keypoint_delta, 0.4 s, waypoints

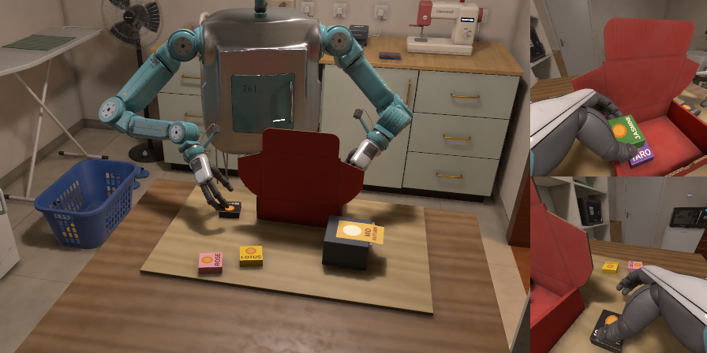R -109 755 1239, 64 76 -6, -11 2 -99, 76, tips 15 1 125, 21 92 125, 4 92 125. L 200 705 1251, -63 77 14, 20 -1 98, 54, tips 15 -12 124, 21 -80 125, 4 -81 125. Base. Camera 834, 0 49 87, 100 0 0

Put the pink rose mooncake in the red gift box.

R471495373490502519507502509t500500499i500500500m500500500 L426512517497500486502499514t501490499i500508499m500503500 B500500500
